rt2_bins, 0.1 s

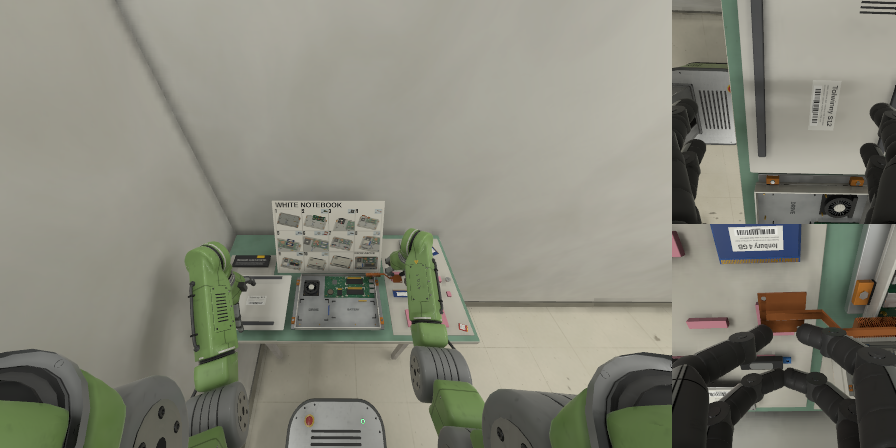R 566 -229 71, 26 -1 -97, 0 100 -1, 17, tips 19 -16 146, 18 18 147, -18 5 141, -18 -5 141. L 407 304 117, 0 0 -100, 100 0 0, 126, tips 18 74 147, 18 -74 147, -18 -74 147, -18 74 147. Base. Camera 112 0 819, 68 0 -74, 0 -100 0

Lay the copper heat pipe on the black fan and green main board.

0 127 147 128 128 128 128 250 128 128 128 128 128 128 128 128 128 128 128 128 128 128 128 128 128 128 0 128 128 128 128 128 128 128 128 128 128 128 128 128 128 128
